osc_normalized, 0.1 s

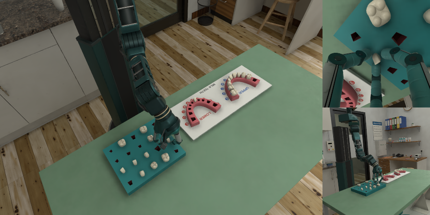R 453 -274 42, 0 0 -100, -100 6 0, 21, tips 0 -19 152, 17 10 152, -16 9 152. Base. Camera 702 -605 776, -39 48 -78, 83 56 -7

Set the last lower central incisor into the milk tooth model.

[0.000, 0.000, 0.000, 0.000, 0.000, 0.000, 0.81, 0.000, 0.012, 0.000, -0.013, -0.006, 0.000, 0.012, -0.006, 0.000, 0.000, 0.000, 0.000]
